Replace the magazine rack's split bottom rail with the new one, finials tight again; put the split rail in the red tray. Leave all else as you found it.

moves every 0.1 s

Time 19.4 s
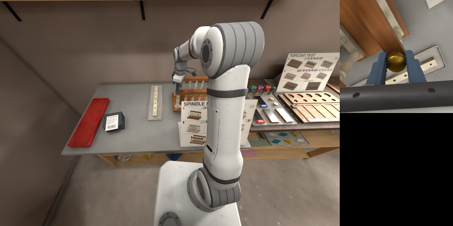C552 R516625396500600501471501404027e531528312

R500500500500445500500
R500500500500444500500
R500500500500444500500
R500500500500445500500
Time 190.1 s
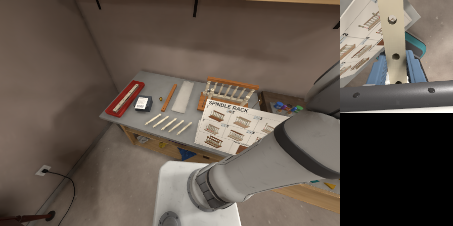C552 R631595306500600499554500416028e547514265

B503500405
B505496414
R506504505 B503499421
B502500428
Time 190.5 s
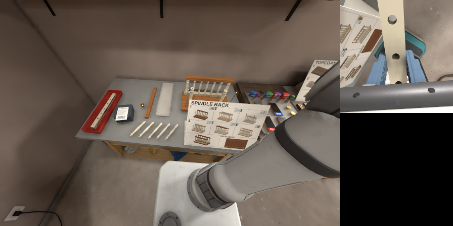C552 R631595306500600499554499416028e549514266

B503497438
R503502503 B502497445
B500499453
B500497463
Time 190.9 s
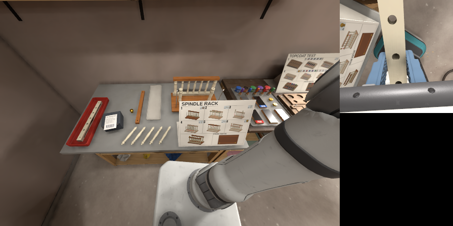C552 R631594306501600500554499416028e550514266

R501500501500499500500 B501497474
hold
R499499500
hold
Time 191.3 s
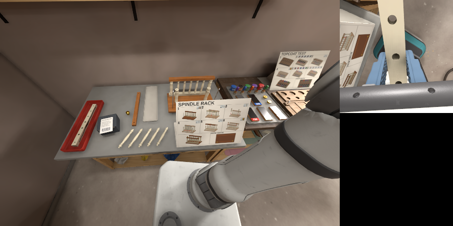C552 R631594307501600500555499417028e549514266

R500500501
hold
hold
hold
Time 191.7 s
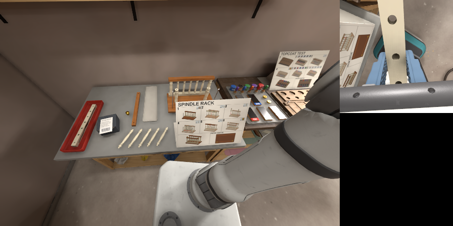C552 R631594307501600500555499417028e549514266

hold
hold
R490499511500498500500 B500500500
R480499523500495500500
R471498533500486500500
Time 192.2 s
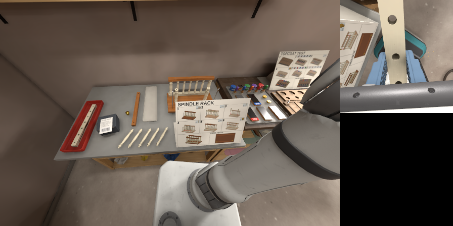C552 R627594312501600500558499418028e548514266

R467498538500478500500
R467499537500474500500
R469499535501471501500
R472498533501470501500
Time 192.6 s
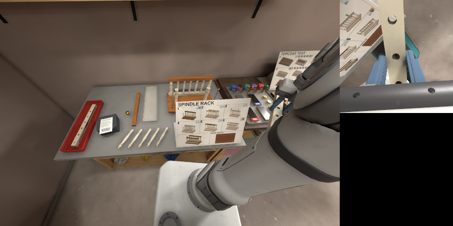C552 R613593328501600500584499446028e545514266

R472498532500471500500
R471499532500471500500
R471500533501470501500
R472500533501471501500
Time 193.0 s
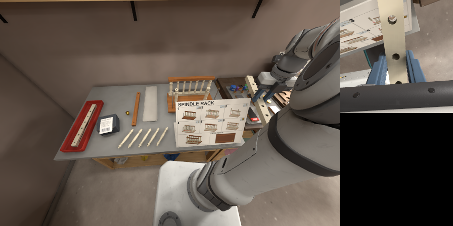C552 R600593342501600500599499488028e546514268

R472500532500471500500
R471501532500471500500
R471502532500471501500
R472502532501471501500
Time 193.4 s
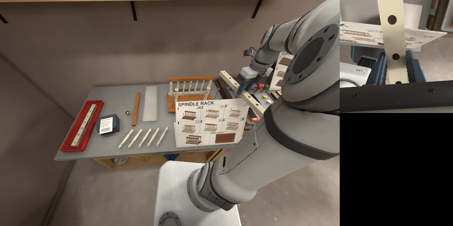C552 R587594356501600500595499532028e547514274

R471502531501471501500
R470503531500471500500
R471505531500471500500
R471506531500471500500
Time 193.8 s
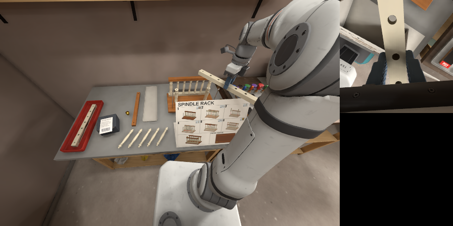C552 R575596370501600500572500570028e547516283

R471506530501471501500
R471508530501471501500
R471510529500471500500
R471513529500471500500
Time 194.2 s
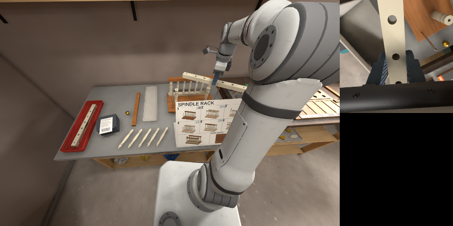C552 R562599383501600500534500594028e546519294

R471516529501472501500
R470524528501475501500
R472532526500480500500
R481534518500488500500
